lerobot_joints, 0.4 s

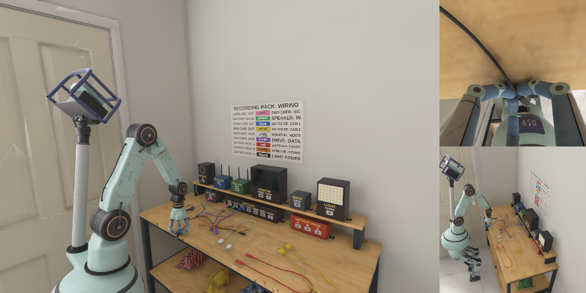R joints -4 12 133 0 28 130, 306 28 0, -6 1 -100, -58 -82 3, 4, tips 0 -3 133, 13 8 132, -11 6 131. Torso joints 233. Base. Camera -331 -901 628, 72 68 -15, 68 -73 -5
{"j1.pos": -4.3, "j2.pos": 12.5, "j3.pos": 133.0, "j4.pos": -0.2, "j5.pos": 28.4, "j6.pos": 129.6, "grip.pos": 3, "thumb_x.pos": 0.0, "thumb_y.pos": -2.9, "thumb_z.pos": 132.6, "index_x.pos": 12.9, "index_y.pos": 8.5, "index_z.pos": 132.4, "middle_x.pos": -10.6, "middle_y.pos": 6.4, "middle_z.pos": 131.4, "t1.pos": 232.6, "forward.pos": 0.0, "left.pos": 0.0, "turn_left.pos": 0.0}

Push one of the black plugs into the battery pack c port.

{"j1.pos": -4.3, "j2.pos": 10.9, "j3.pos": 132.8, "j4.pos": -0.1, "j5.pos": 30.1, "j6.pos": 129.6, "grip.pos": 0, "thumb_x.pos": 0.0, "thumb_y.pos": 2.3, "thumb_z.pos": 128.2, "index_x.pos": 4.3, "index_y.pos": 2.2, "index_z.pos": 127.1, "middle_x.pos": -3.7, "middle_y.pos": 2.0, "middle_z.pos": 127.1, "t1.pos": 232.6, "forward.pos": 0.0, "left.pos": 0.0, "turn_left.pos": 0.0}
